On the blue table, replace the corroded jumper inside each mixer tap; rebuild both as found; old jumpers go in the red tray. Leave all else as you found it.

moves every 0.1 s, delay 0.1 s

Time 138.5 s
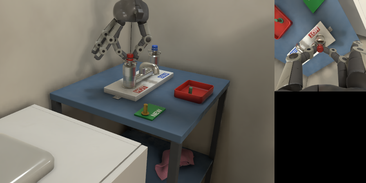C523 R500558473500600500403500476016t500479675i530609670m500518677r470610668e571433431

R500510500t500520491m500469485r500492505
R500514500t500524489i500499501m500464481r500492505
R501516500t500528487i500496503m500459478r500493503
R501516500t500532484i500495503m500455473r500496502
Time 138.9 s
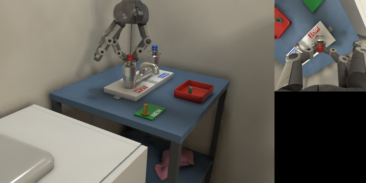C523 R500559473499600501403499476015t500479675i530609669m500517676r470600674e570433432

Rt500535482i500498501m500451469r500497501
R500512500t500538479i500501499m500447464r500497501
R500508500i500499501
R500505500i500497502
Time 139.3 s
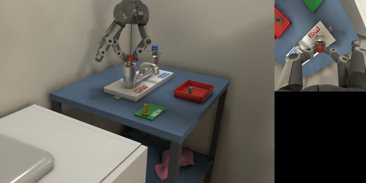C523 R500559473499600501403499476014t500479674i530606671m500517676r470595676e570433432

R500503500i500497501
R500502499i500502499
R500501499i500500499
Ri500498501
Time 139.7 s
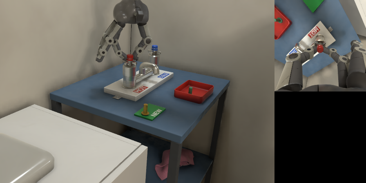C523 R500559473500600501403500476014t500479674i530606672m500517676r470594676e570433432

Ri500501499
hold
hold
R500500500t500534483i500506496m500452470r500498501
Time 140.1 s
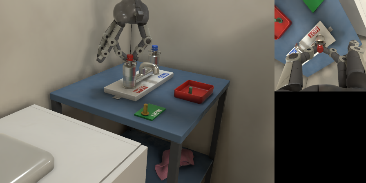C523 R500559473500600501403500476014t500479674i530602674m500517676r470594676e570433432

R500499500t500529486i500503498m500458476r500495502
R500498500t500524490i500500499m500464482r500491503
R500497500t500519493i500498501m500472488r500491503
R500496500t500514495i500498501m500479492r500491503
R500495500t500509497i500499500m500488496r500492503
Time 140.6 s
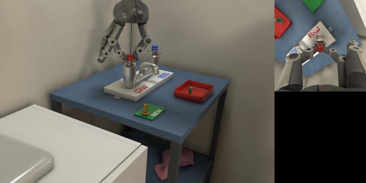C523 R500558473500600500403500476016t500478675i530597677m500518677r470586679e571433432

Rt500504499i500504498m500495499r500497501
Rt500503499i500511493m500496499r500509497
Ri500516490r500517494
Ri500515491r500520492
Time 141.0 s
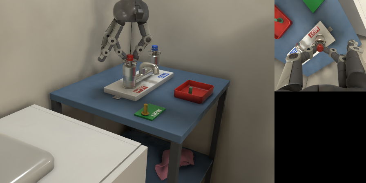C523 R500558473500600500403500476018t500477676i530599676m500519678r470586679e571433431

Rt500502499i500515490m500498499r500519491
Ri500514490r500516491
Ri500506496r500508495
Rt500501500i500499501m500499500r500496502
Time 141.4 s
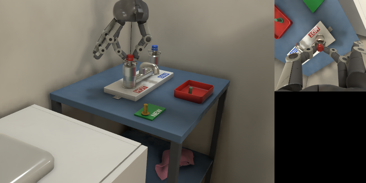C523 R500557473500600501403500476019t500477676i530611668m500519678r470608669e571433431

R500500500500499500500t500499500i500494504m500501500r500490506
Rt500498500m500502500
R501499500t500497500m500503500
R501498500t500496500m500504500
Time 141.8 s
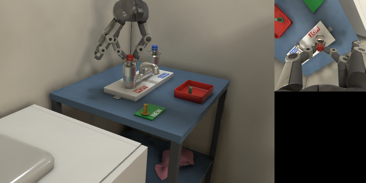C523 R500557473500600501403500475022t500476676i530607671m500520678r470601673e571433431

R500496500500501500500i500509494m500504500r500511493
R500490500t500497500i500511492m500505500r500516490
R501483500i500513490r500519487
R503478504500502500500i500509492m500502500r500514490
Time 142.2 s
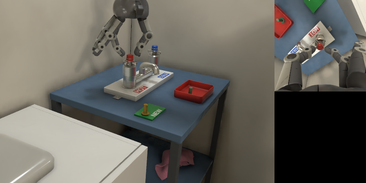C523 R500554473500600501403500476031t500472676i530613667m500526678r470611667e572432431

R505477509500505500500i500509493r500510492
R507484513499510500500i500509492
R509491515499515500500i500507494r500503497
R509496515500518500500
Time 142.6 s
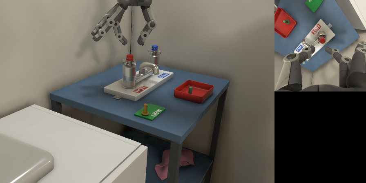C523 R502546476499600500401500484033t500471676i530619662m500527678r470623658e575429429

R508497514500518500500i500505496
R508498513500518500500
R508498514500519499500i500502498
R508498514500519499500i500501499
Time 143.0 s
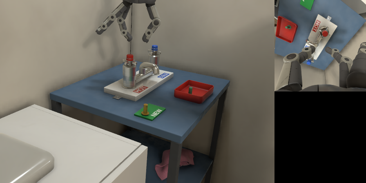C523 R507545483500600500401500516033t500471676i530624657m500527678r470624657e576428430

R508499514500518500500
R509499514500518500500
R509499515500519500500
R508499514500519500500
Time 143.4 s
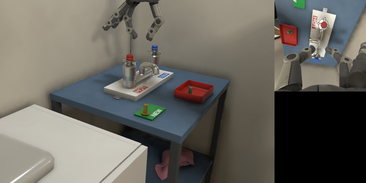C523 R510544489500600500408500540033t500471676i530625657m500527678r470624657e576429431

R508499514500518500500
R509500514500518500500
R509501515501519500500
R508501515500518500500
